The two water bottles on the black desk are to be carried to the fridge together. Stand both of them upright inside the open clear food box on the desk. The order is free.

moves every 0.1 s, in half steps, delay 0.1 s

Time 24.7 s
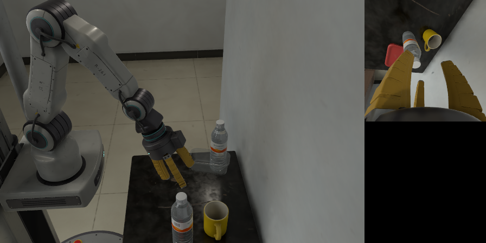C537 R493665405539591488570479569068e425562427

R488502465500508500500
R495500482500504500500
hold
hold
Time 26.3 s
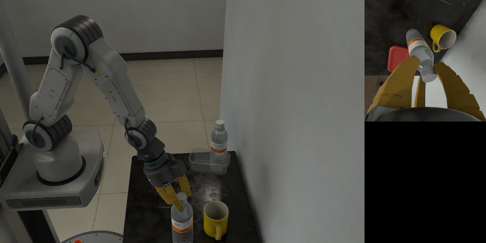C537 R493683399538591485574480565035e439569420

hold
hold
hold
R500490498
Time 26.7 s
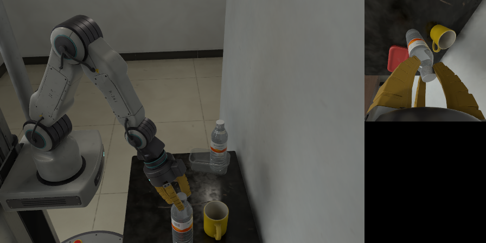C537 R493682399538591485573479565033e439569420

R498476500
R502450500
R502432506500498498500
R502416526500492498500
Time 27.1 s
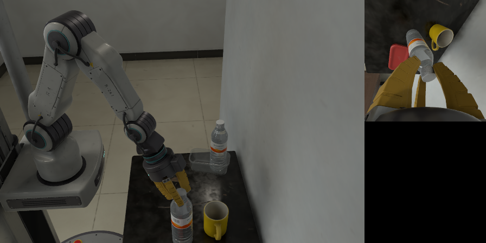C537 R493676399538591485574480565033e435567421

R503416550500486500500
R505432574500478500500
R506456593500474500500
R510476605500470498500
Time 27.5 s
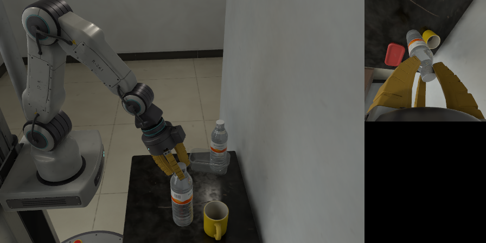C537 R494661411540591490565480573033e423561428

R511488611500468500500
R515496613502468500500
R519498613502470500500
R521498612502470498500
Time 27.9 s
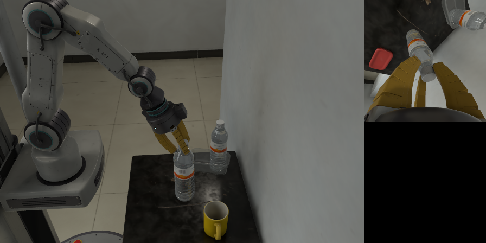C537 R496659430541591498550480585033e421560434

R523498612500470498500
R527498610500472498500
R529500608500474500500
R531500608500474500500
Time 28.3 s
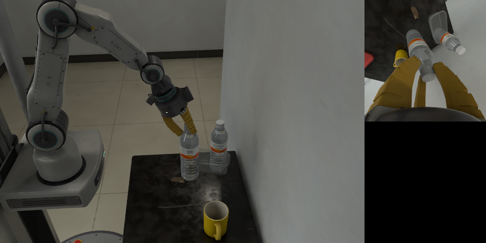C537 R501659455540591507528480594032e425561440

R532498606502476498500
R532498600502480498500
R528500592502482498500
R523506576500486498500
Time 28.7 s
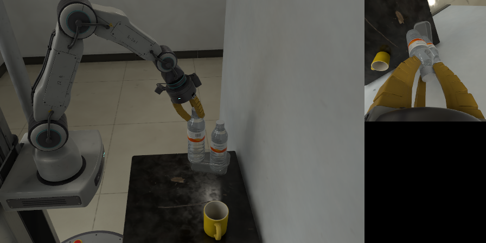C537 R508659476538591514513480597032e433565447

R517510555500490498500
R510514533500494500500
R505514516
hold
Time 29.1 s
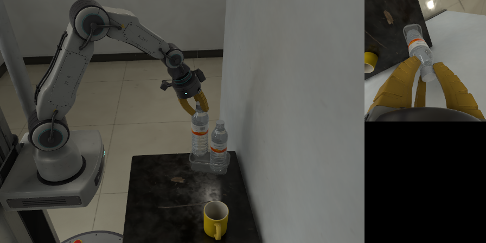C537 R512662486537592516506480598032e438569453

R500500498500500498500
hold
hold
R500504498500500500500
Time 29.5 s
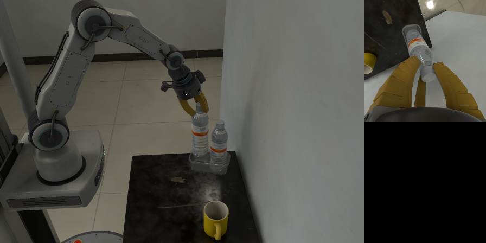C537 R512663487537591517506480598032e439570454

R502514498
R504530498500500502500
R504540496
R504544496
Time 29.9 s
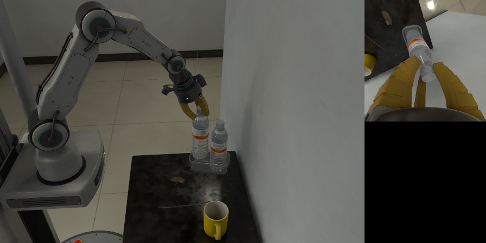C537 R513668487536592516506480598032e442571455

R502540496
R502534496500500500500
R502528496
R500520496
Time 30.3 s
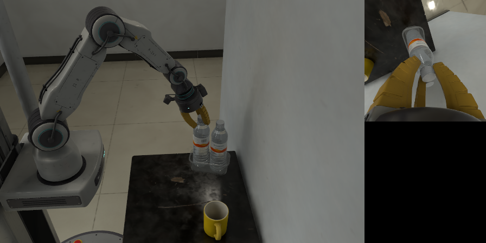C537 R514678487536592516506481598032e447575457

R498516498
R498508498
R498504498
hold
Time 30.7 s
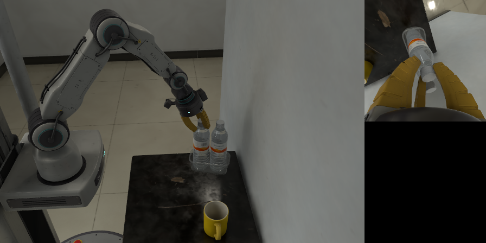C537 R514681487536592516506481598032e449578458

hold
R500502498500500500516
hold
hold
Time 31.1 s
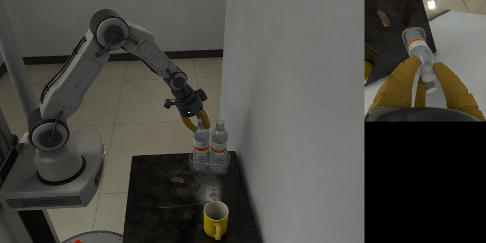C537 R514681487537592516506480598033e449578458

hold
hold
hold
R498494496
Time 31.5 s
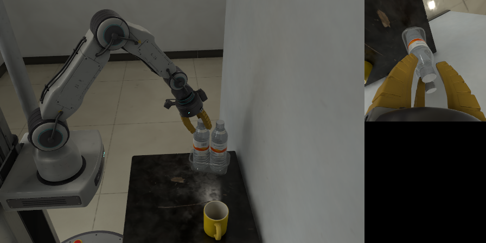C537 R514682487536592516506480598048e449578458

R498482496
R496460496
R496434496
R488416493500500500525
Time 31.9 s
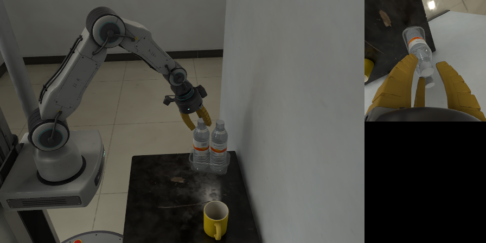C537 R513676486536592516506480598048e447576457

R477408487
R465414482500500498532
R457432479502500498500
R461454480
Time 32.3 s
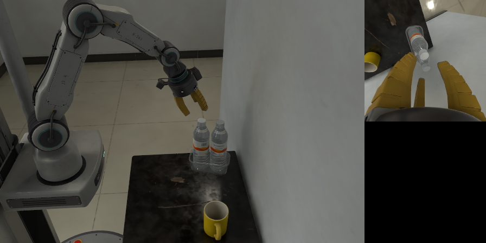C537 R507657484537591516506480598058e435567452

R473472484500500500500
R485486489500500500500
hold
R500500498
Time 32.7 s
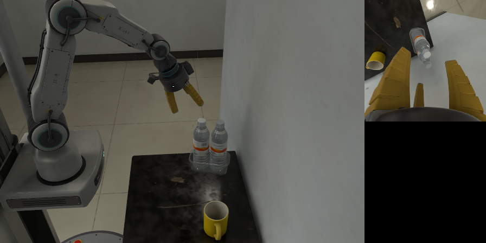C537 R502652481538591517506480598081e427563448

hold
hold
hold
hold
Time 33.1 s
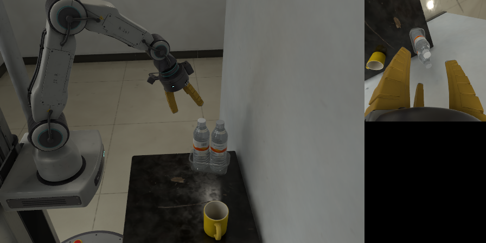C537 R502652481538591517506480598081e427563448

hold
hold
hold
hold
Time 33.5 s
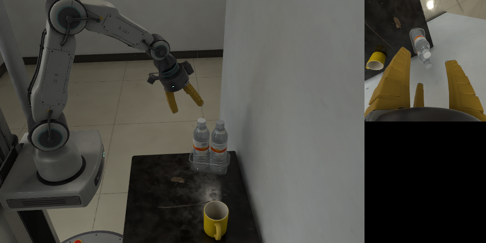C537 R502652481538591517506480598081e427563448

done
